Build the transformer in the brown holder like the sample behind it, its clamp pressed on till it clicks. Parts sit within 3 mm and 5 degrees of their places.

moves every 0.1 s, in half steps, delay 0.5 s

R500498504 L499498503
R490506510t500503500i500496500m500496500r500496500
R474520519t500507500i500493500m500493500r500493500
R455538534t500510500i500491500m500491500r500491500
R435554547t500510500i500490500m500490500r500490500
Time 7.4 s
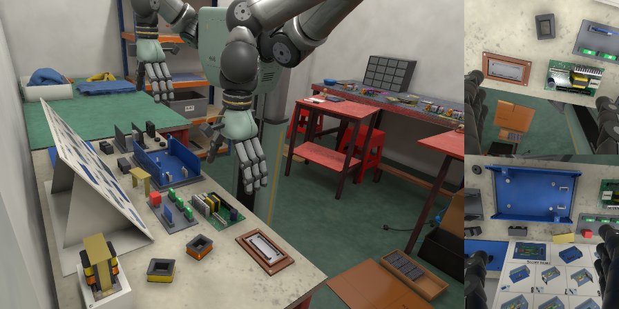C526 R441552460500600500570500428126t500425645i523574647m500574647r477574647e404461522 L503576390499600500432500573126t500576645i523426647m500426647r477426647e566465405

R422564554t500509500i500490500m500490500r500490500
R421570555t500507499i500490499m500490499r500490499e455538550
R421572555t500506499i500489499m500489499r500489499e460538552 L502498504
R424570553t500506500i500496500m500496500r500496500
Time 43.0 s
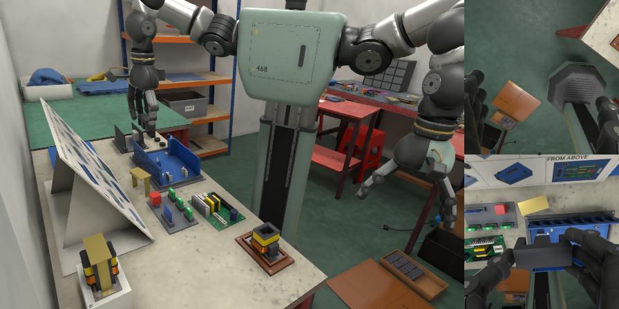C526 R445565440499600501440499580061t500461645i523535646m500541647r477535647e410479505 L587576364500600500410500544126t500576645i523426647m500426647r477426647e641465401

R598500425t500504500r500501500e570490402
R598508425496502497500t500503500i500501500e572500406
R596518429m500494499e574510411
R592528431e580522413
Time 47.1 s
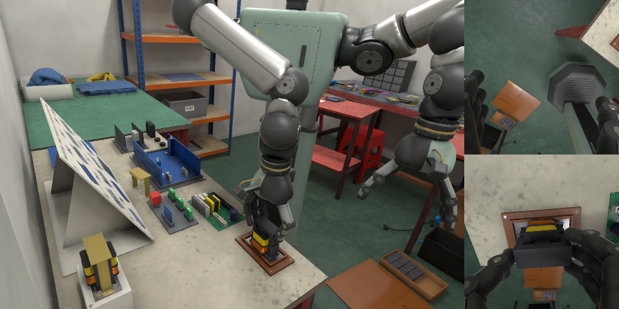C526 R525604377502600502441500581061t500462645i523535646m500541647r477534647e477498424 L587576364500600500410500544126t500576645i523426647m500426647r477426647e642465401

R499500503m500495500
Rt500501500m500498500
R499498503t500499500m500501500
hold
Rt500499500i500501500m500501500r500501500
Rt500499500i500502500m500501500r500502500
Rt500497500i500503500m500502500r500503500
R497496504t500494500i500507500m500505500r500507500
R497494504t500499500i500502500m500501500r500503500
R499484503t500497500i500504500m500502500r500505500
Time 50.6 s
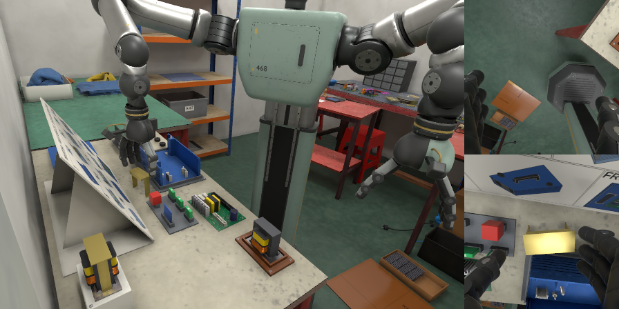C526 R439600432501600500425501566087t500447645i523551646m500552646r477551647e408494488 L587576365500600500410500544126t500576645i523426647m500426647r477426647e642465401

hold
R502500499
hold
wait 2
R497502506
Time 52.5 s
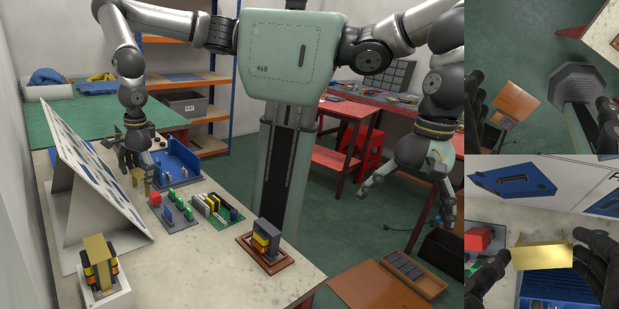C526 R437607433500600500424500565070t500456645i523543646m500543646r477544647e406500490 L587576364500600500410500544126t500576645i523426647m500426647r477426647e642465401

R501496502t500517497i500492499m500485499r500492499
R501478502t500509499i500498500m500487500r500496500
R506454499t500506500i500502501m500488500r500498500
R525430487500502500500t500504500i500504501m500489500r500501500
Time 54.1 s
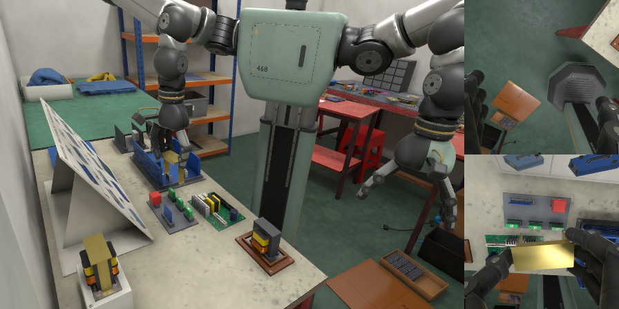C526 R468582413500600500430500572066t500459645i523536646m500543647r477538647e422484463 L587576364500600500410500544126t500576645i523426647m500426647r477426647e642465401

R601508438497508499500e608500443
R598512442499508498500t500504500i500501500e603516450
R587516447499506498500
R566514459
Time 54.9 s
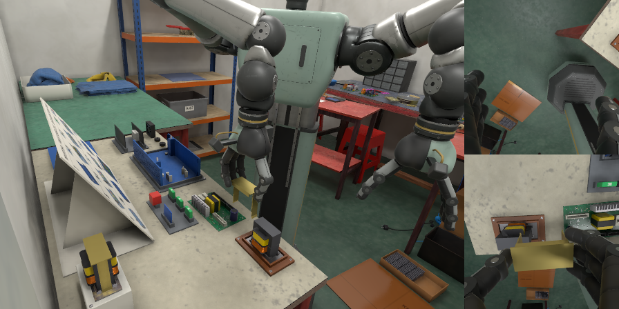C526 R514584384500600501440499580066t500459645i523536647m500542647r477537646e463485431 L587576364500600500410500544126t500576645i523426647m500426647r477426647e642465401

hold
Rm500494500
hold
R497498504t500504500i500501500
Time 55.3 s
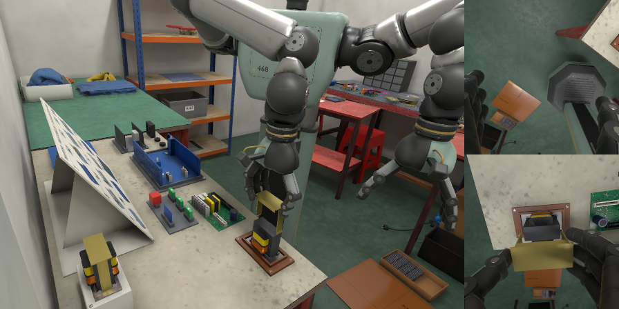C526 R525586377500600500441500581066t500458645i523536647m500542647r477537646e475488427 L587576364500600500410500544126t500576645i523426647m500426647r477426647e641465401

hold
R497498504t500503500m500494500
hold
Rt500505500m500493500
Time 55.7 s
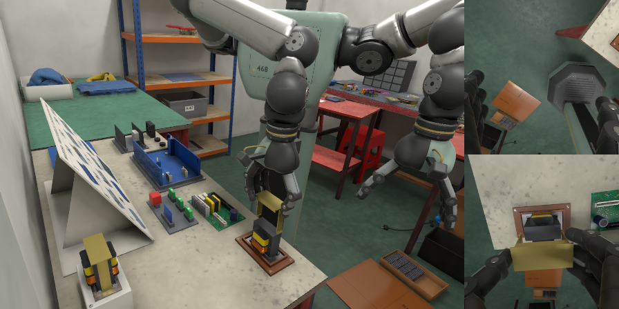C526 R525586377500600500441500581065t500459645i523536647m500542647r477537646e475488427 L587576364500600500410500544126t500576645i523426647m500426647r477426647e641465401

Rt500506499i500499499m500492499r500499500
R500500504i500499500
R500504504499500503500m500493499
R502506504500500504500t500505499
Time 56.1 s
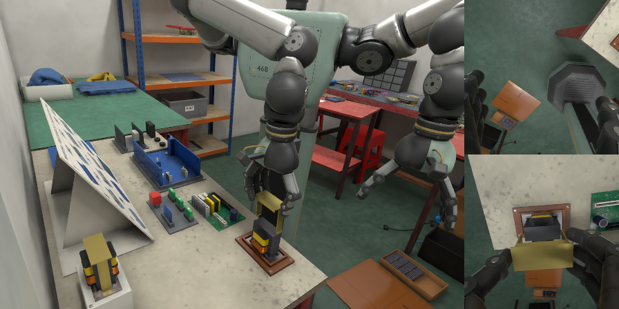C526 R524586377500600500441500581066t500458645i523536647m500542647r477537646e475488427 L587576364500600500410500544126t500576645i523426647m500426647r477426647e642465401

R501506502t500504500i500501500m500494500
R499506503t500503500r500501500
R497506504
R497510504
R499512503t500505500m500493499r500499500
R499514503t500506500i500499500m500492499
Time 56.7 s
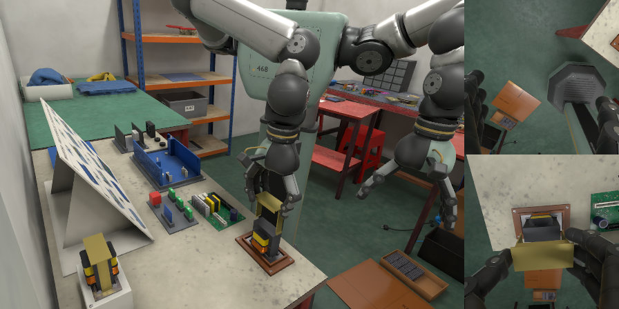C526 R525587377498600500441499581065t500459645i523535646m500542647r477537646e477489427 L587576364500600500410500544126t500576645i523426647m500426647r477426647e641465401

R499518503
R499520503m500493500
R499522503t500505500m500494500
R499524503t500504500
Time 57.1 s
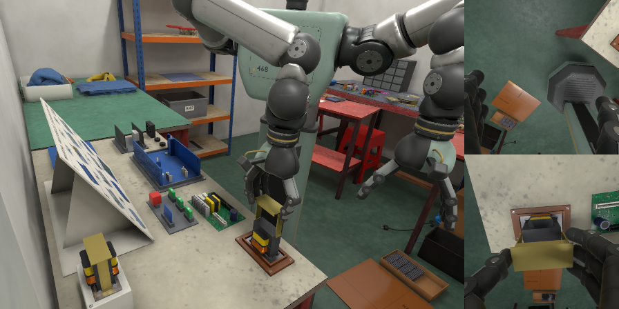C526 R524589377498600500441499581066t500458645i523536646m500542647r477537646e477490426 L587576364500600500410500544126t500576645i523426647m500426647r477426647e641465401

R499526503i500501500r500501500
R499526503t500503499
R499524503
R497520504
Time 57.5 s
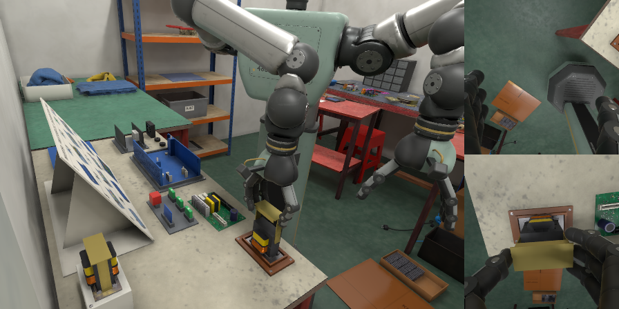C526 R525594377498600500441499581065t500459645i523536646m500542647r477537646e477493425 L587576364500600500410500544126t500576645i523426647m500426647r477426647e641465401

R497516504t500506500i500499500m500492499r500499500
R499510503
R501506502
Rm500493500
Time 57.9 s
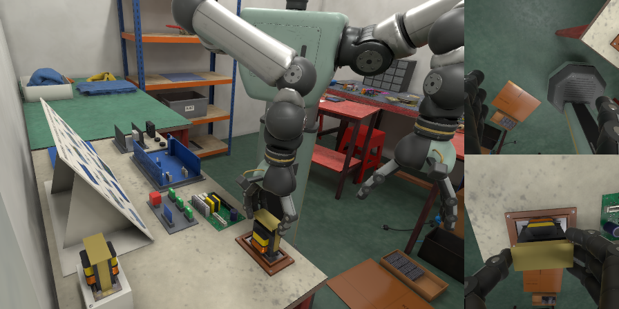C526 R525600377498600500441499581066t500459645i523536646m500542647r477537646e478497424 L587576364500600500410500544126t500576645i523426647m500426647r477426647e641465401

Rt500505500m500494500
Rt500504500i500501500
Rt500503500r500501500
Rm500494500
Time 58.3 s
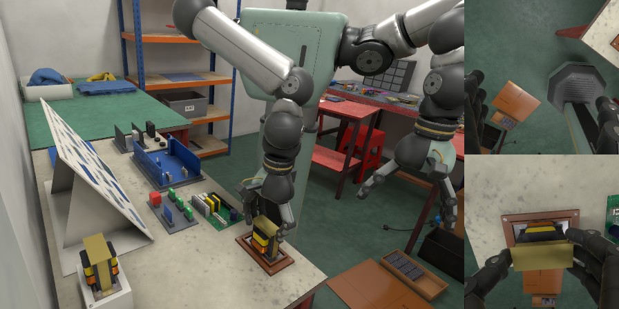C526 R524604377498600500441499581065t500459645i523536646m500542647r477537646e478499424 L587576364500600500410500544126t500576645i523426647m500426647r477426647e641465401

Rt500502500m500497500
Rt500501500i500499500m500500501r500499500
R497498504t500499500i500501500m500501500r500501500
hold
R499498503t500499500i500502500m500501500
Rt500498500i500502500r500502500
R499496503t500494500i500505500m500505500r500506500
R499494503t500493500i500510500m500507500r500509500
R499490503m500505499
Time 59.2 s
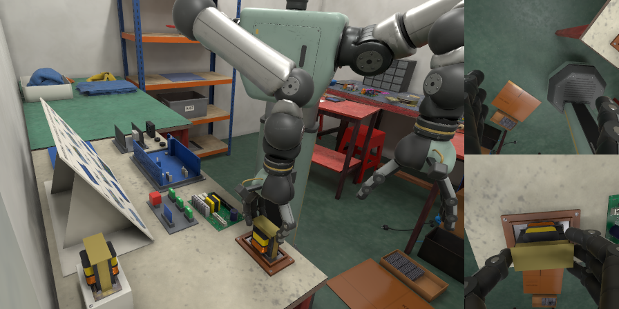C526 R524604377498600500441499581068t500458645i523536646m500544647r477538646e478499424 L587576364500600500410500544126t500576645i523426647m500426647r477426647e641465401

R499484503i500506500m500501499
R499478503t500504499i500493500m500496499r500494500
R497474504t500508499i500489500m500493500r500490500
R496478502500514500500t500511500i500488500m500490501r500488501
R493486499501538497500t500510500i500489500m500489500r500488500
R492496498500554496500t500511500i500495500m500488500r500495500
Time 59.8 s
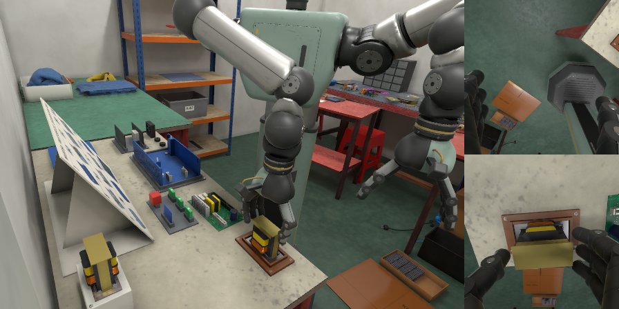C526 R525603377498600500441499581080t500452645i523545647m500550647r477546646e478499424 L587576364500600500410500544126t500576645i523426647m500426647r477426647e641465401

R490500499499558498500t500504500i500495500m500489500r500495500
R490500499500558500500t500505500m500495500r500497500
R492498498500558500500t500501500i500499500m500501500r500499500
R492498498500558500500t500507499i500497500m500498500r500497500e497510499
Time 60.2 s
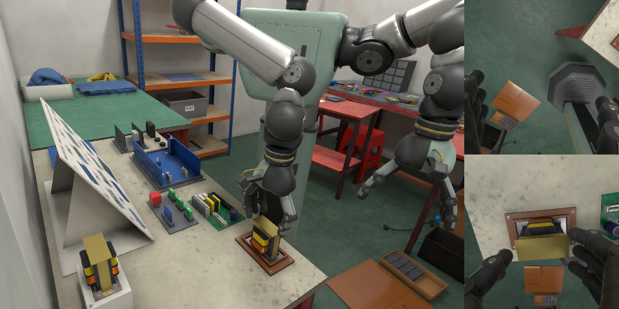C526 R524599377498600500445499583068t500457645i523537647m500543646r477538646e477496425 L587576364500600500410500544126t500576645i523426647m500426647r477426647e641465401

R492498498500558500500t500501500i500499500m500498500r500499500e504494500
R492498498500558500500t500503500i500498500m500498500r500498500
R492498498500558500500t500501500i500501500m500499500r500499500
R490500499500558500500m500499500r500499500e500502500
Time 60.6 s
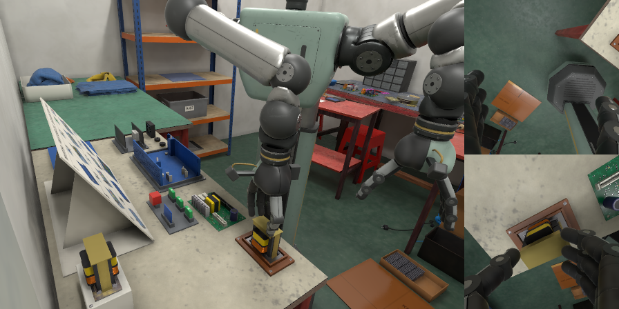C526 R523598376500600500484500599048t500465645i523530647m500531647r477531647e474500425 L587576364500600500410500544126t500576645i523426647m500426647r477426647e641465401

R492498498500556500500r500501500e504494500
R492498498500558500500r500501500
R491498496500560500500e500502500
R492502498500546500500e504496500
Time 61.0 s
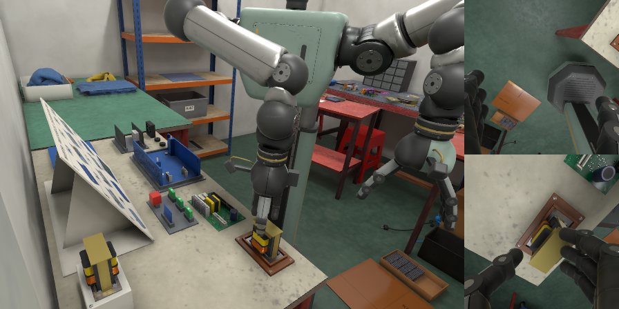C526 R521598375500600500528500596043t500469645i523529647m500530647r477529647e473501425 L587576364500600500410500544126t500576645i523426647m500426647r477426647e642465401

R496504502500520500500i500499500
R499506503
R499510503
R499514503
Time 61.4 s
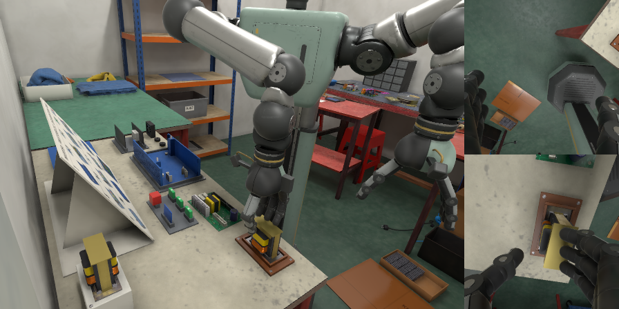C526 R519598373500600500567500574042t500469645i523529647m500529647r477529647e472501425 L587576364500600500410500544126t500576645i523426647m500426647r477426647e641465401

R499518503
R499524503498500501500i500501500
R497526504
R496524502i500502501
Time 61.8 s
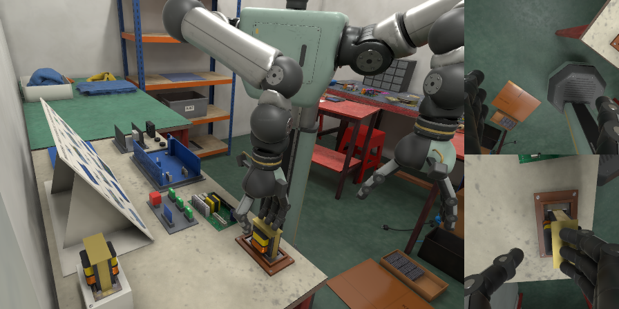C526 R518599373500600500581500559042t500469645i523529647m500529647r477529647e473501425 L587576364500600500410500544126t500576645i523426647m500426647r477426647e641465401

Ri500503502m500502502
Rm500503502r500503502
Ri500504502
Ri500504503m500503503
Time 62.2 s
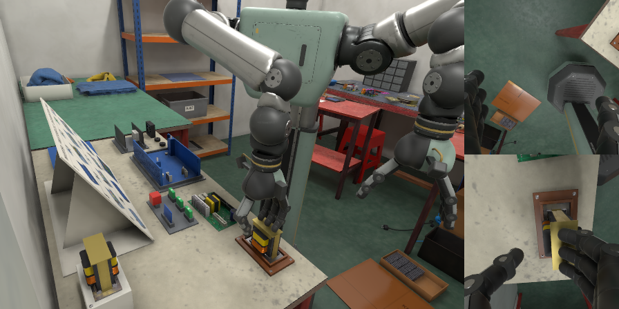C526 R519600373501600500581499559040t500469645i523527645m500528646r477528646e473502424 L587576365500600500410500544126t500576645i523426647m500426647r477426647e641465401

R496516502i500504503r500503502
R497500504i500504503m500504502r500504502
R499478503i500504502m500503502r500503502
R500450504
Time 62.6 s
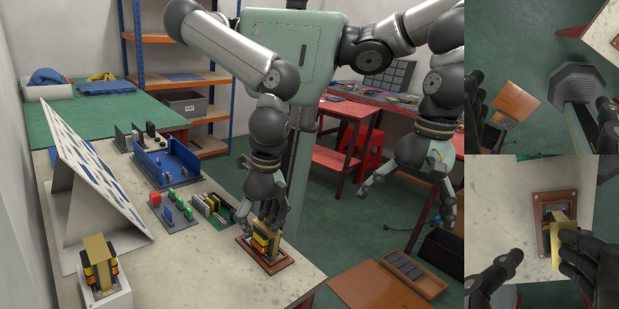C526 R519601373502600501581498559040t500469645i523527645m500528645r477528645e472503424 L587576365500600500410500544126t500576645i523426647m500426647r477426647e641465401

R498426505i500500499m500499499r500499499e506438511
R498416505i500498499m500498499r500498499e509430513
R500420504i500498499m500498499r500498499e512438514
R499436503e509452513
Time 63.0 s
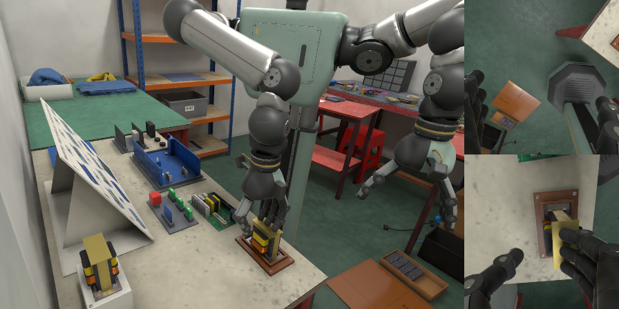C526 R518600373501600501581499559043t500469645i523530648m500530647r477530647e472502424 L587576364500600500410500544126t500576645i523426647m500426647r477426647e641465401

R498458501e512466509
R498482501e509484504
R499496503
hold
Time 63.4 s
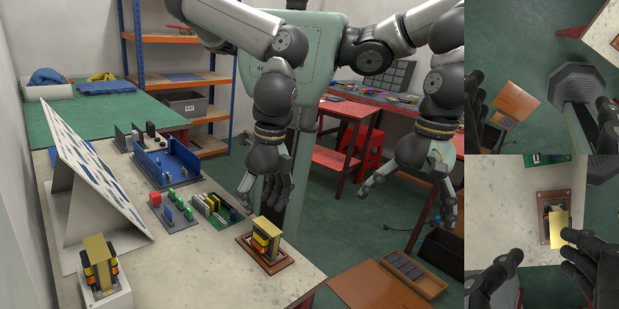C526 R519584373500600499581500559043t500469645i523530647m500530647r477530647e472491427 L587575365500600500410500544126t500576645i523426647m500426647r477426647e642465401

hold
hold
hold
hold
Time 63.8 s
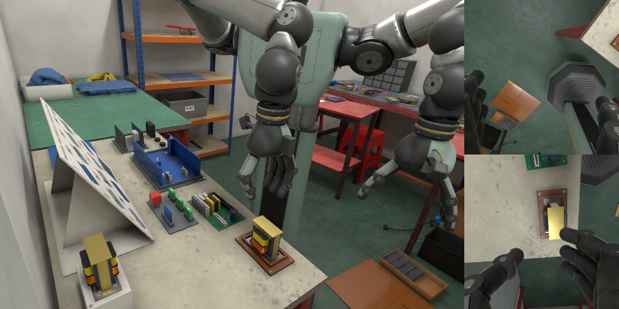C526 R519577373500600500581500559042t500469645i523530647m500529647r477529647e474483429 L587576364500600500410500544126t500576645i523426647m500426647r477426647e641465401

hold
hold
hold
hold
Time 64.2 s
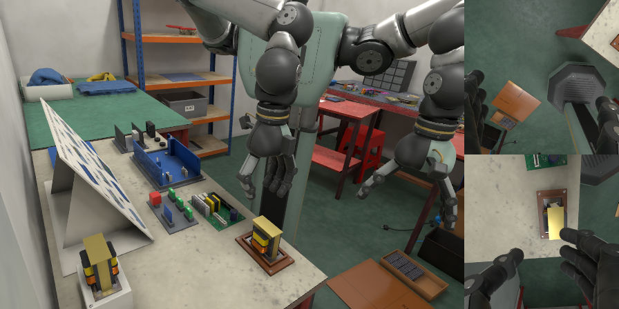C526 R519577373500600500581500559042t500469645i523530647m500529647r477529647e474483429 L587576364500600500410500544126t500576645i523426647m500426647r477426647e641465401

hold
hold
hold
hold
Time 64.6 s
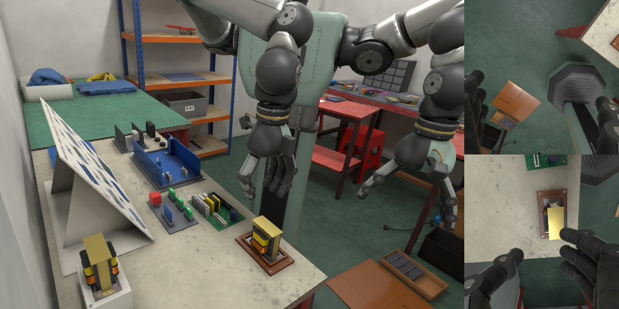C526 R519577373500600500581500559042t500469645i523530647m500529647r477529647e474483429 L587576364500600500410500544126t500576645i523426647m500426647r477426647e641465401

done
